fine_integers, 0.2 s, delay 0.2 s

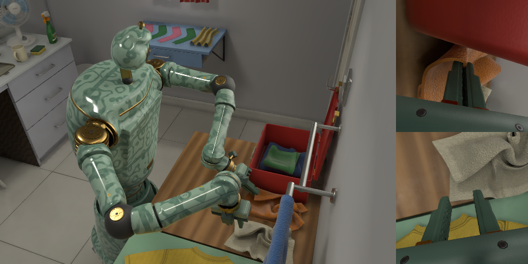R 588 -252 112, 9 24 -97, 100 -4 8, 30. L 611 -53 55, 75 4 -66, 66 -16 74, 3. Base. Camera 752 -948 1026, -29 74 -61, 94 34 -4
58794,-25164,11163,-21567,-20998,-3503,2997,61110,-5291,5515,18699,16242,8891,273,0,0,0

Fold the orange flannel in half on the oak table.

58794,-25167,11167,-21567,-20998,-3505,2997,60719,-5586,8412,19282,16301,8492,56,6,4,0
